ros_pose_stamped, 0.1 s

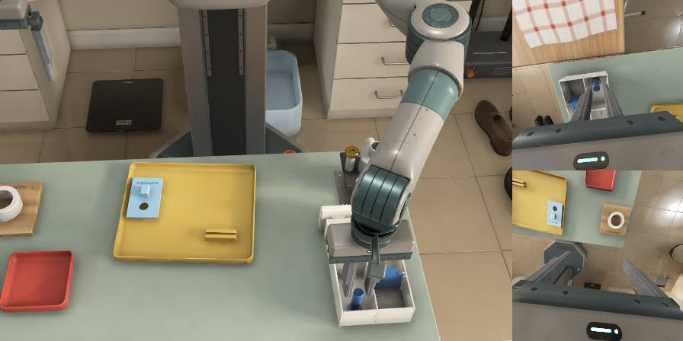R 421 -385 271, 0 0 -100, 0 -100 0, 128. L 789 227 86, 0 0 -100, 3 -100 0, 27. Camera 1346 25 1082, -64 3 -77, 4 100 0
right_pose: {position: {x: 0.4213, y: -0.3849, z: 0.2709}, orientation: {x: -1.000, y: 0.000, z: 0.001, w: 0.001}}
right_gripper: {position: 0.1280}
left_pose: {position: {x: 0.7895, y: 0.2266, z: 0.0856}, orientation: {x: 1.000, y: 0.014, z: 0.001, w: 0.001}}
left_gripper: {position: 0.0265}

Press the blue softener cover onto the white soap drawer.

right_pose: {position: {x: 0.4211, y: -0.3850, z: 0.2709}, orientation: {x: -1.000, y: 0.000, z: 0.001, w: 0.001}}
left_pose: {position: {x: 0.7630, y: 0.1905, z: 0.1150}, orientation: {x: 1.000, y: 0.010, z: 0.000, w: 0.001}}
left_gripper: {position: 0.0295}
